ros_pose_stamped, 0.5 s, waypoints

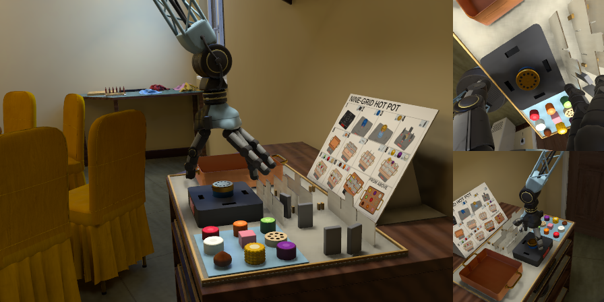R 699 0 116, 3 -4 -100, 70 -71 5, 151, tips 0 -89 176, 30 124 157, 0 86 179, -30 125 157. Camera 254 -1009 424, 40 89 -23, 90 -42 -4
pose: {position: {x: 0.6993, y: 0.0000, z: 0.1161}, orientation: {x: 0.925, y: 0.379, z: 0.008, w: 0.022}}
gripper: {position: 0.1514}
thumb: {thumb_x: 0.0000, thumb_y: -0.0890, thumb_z: 0.1763}
index: {index_x: 0.0303, index_y: 0.1239, index_z: 0.1573}
middle: {middle_x: 0.0000, middle_y: 0.0858, middle_z: 0.1785}
ring: {ring_x: -0.0303, ring_y: 0.1249, ring_z: 0.1568}

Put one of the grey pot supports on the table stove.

pose: {position: {x: 0.7409, y: -0.0694, z: 0.1361}, orientation: {x: 0.977, y: 0.210, z: 0.004, w: 0.028}}
gripper: {position: 0.1172}
thumb: {thumb_x: 0.0000, thumb_y: -0.0725, thumb_z: 0.1754}
index: {index_x: 0.0303, index_y: 0.1245, index_z: 0.1566}
middle: {middle_x: 0.0000, middle_y: 0.0662, middle_z: 0.1776}
ring: {ring_x: -0.0303, ring_y: 0.1251, ring_z: 0.1566}
